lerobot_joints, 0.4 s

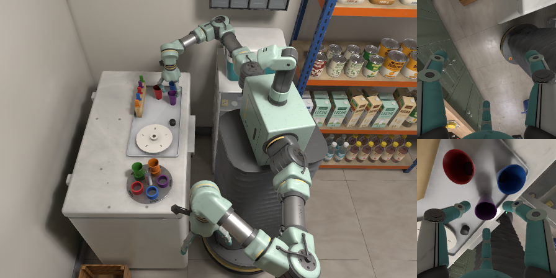R joints 90 88 -99 113 -124 98 1, 348 -493 102, 0 0 -100, -99 11 0, 67, tips 0 -41 147, 36 21 146, -37 21 147. L joints 122 71 -99 121 -116 128 -85, 359 361 290, 0 0 -100, 0 -100 0, 142, tips 0 82 147, 71 -41 147, -71 -41 147. Torso joints 412. Base. Camera 456 731 1275, -15 -59 -79, -98 21 3
{"right_j1.pos": 89.9, "right_j2.pos": 87.9, "right_j3.pos": -98.8, "right_j4.pos": 112.6, "right_j5.pos": -123.6, "right_j6.pos": 98.0, "right_j7.pos": 1.2, "right_grip.pos": 47, "right_thumb_x.pos": 0.0, "right_thumb_y.pos": -41.3, "right_thumb_z.pos": 146.9, "right_index_x.pos": 35.7, "right_index_y.pos": 20.6, "right_index_z.pos": 146.1, "right_middle_x.pos": -36.6, "right_middle_y.pos": 21.0, "right_middle_z.pos": 146.5, "left_j1.pos": 121.6, "left_j2.pos": 71.5, "left_j3.pos": -99.3, "left_j4.pos": 121.5, "left_j5.pos": -116.4, "left_j6.pos": 128.3, "left_j7.pos": -84.5, "left_grip.pos": 100, "left_thumb_x.pos": 0.0, "left_thumb_y.pos": 82.0, "left_thumb_z.pos": 146.6, "left_index_x.pos": 71.1, "left_index_y.pos": -41.0, "left_index_z.pos": 146.5, "left_middle_x.pos": -71.1, "left_middle_y.pos": -41.0, "left_middle_z.pos": 146.5, "t1.pos": 411.6, "forward.pos": 0.0, "left.pos": 0.0, "turn_left.pos": 0.0}

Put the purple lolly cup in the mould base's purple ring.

{"right_j1.pos": 87.2, "right_j2.pos": 87.1, "right_j3.pos": -100.1, "right_j4.pos": 111.9, "right_j5.pos": -123.1, "right_j6.pos": 93.3, "right_j7.pos": 3.6, "right_grip.pos": 35, "right_thumb_x.pos": 0.0, "right_thumb_y.pos": -31.1, "right_thumb_z.pos": 146.9, "right_index_x.pos": 28.0, "right_index_y.pos": 16.1, "right_index_z.pos": 146.8, "right_middle_x.pos": -29.8, "right_middle_y.pos": 16.6, "right_middle_z.pos": 146.6, "left_j1.pos": 121.6, "left_j2.pos": 71.5, "left_j3.pos": -99.3, "left_j4.pos": 121.5, "left_j5.pos": -116.4, "left_j6.pos": 128.3, "left_j7.pos": -84.5, "left_grip.pos": 100, "left_thumb_x.pos": 0.0, "left_thumb_y.pos": 82.0, "left_thumb_z.pos": 146.6, "left_index_x.pos": 71.1, "left_index_y.pos": -41.1, "left_index_z.pos": 146.5, "left_middle_x.pos": -71.1, "left_middle_y.pos": -41.0, "left_middle_z.pos": 146.5, "t1.pos": 411.6, "forward.pos": 0.1, "left.pos": 0.0, "turn_left.pos": 0.0}
